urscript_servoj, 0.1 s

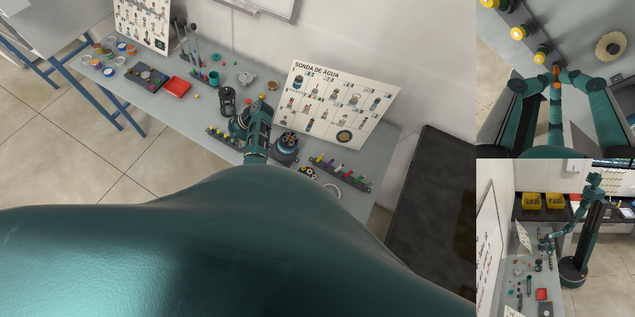R joints -6 24 67 40 -91 91, 501 113 890, -1 0 -100, 10 -100 0, 8, tips 0 -10 153, 12 7 153, -11 6 154. Torso joints 818. Base. Head 15 67. Camera 87 15 1688, 38 10 -92, 25 -97 0
servoj([-0.0993, 0.4136, 1.1648, 0.6979, -1.5799, 1.5819])
rq_move(240)
set_thumb([0.000, -0.010, 0.153])
set_index([0.012, 0.007, 0.153])
set_middle([-0.011, 0.006, 0.154])
set_torso([0.818])
set_base([0.000, 0.000, 0.0000])
set_head([0.2538, 1.1629])

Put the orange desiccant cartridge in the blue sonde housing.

servoj([-0.0777, 0.3994, 1.2909, 0.7012, -1.6567, 1.6639])
rq_move(255)
set_thumb([0.000, 0.005, 0.144])
set_index([-0.007, -0.004, 0.140])
set_middle([0.008, -0.005, 0.140])
set_base([0.000, 0.000, 0.0002])
